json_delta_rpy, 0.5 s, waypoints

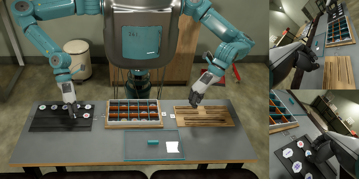R 493 -304 39, 2 1 -100, 97 23 2, 32, tips 15 23 124, 24 70 125, 6 71 125. L 528 202 118, 0 0 -100, -64 77 0, 12, tips 13 -33 124, 21 -61 125, 4 -61 125. Base. Camera 1209 -75 784, -75 3 -66, 3 100 1

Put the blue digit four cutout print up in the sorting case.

{"right": {"position": {"x": 0.6, "y": -5.6, "z": -20.6}, "rotation": {"roll": -0.2, "pitch": 0.0, "yaw": 0.2}, "thumb": {"thumb_x": 0.1, "thumb_y": 0.0, "thumb_z": -0.2}, "index": {"index_x": -0.1, "index_y": 0.1, "index_z": 0.2}, "middle": {"middle_x": 0.0, "middle_y": 0.0, "middle_z": 0.3}}, "left": {"position": {"x": 0.5, "y": 0.3, "z": 0.2}, "thumb": {"thumb_x": 0.1, "thumb_y": -0.1, "thumb_z": -0.3}, "index": {"index_x": 0.0, "index_y": -1.0, "index_z": -0.9}, "middle": {"middle_x": 0.2, "middle_y": -0.1, "middle_z": 0.5}}, "base": {"forward": -0.2, "left": 0.5, "turn_left": 0.0}}
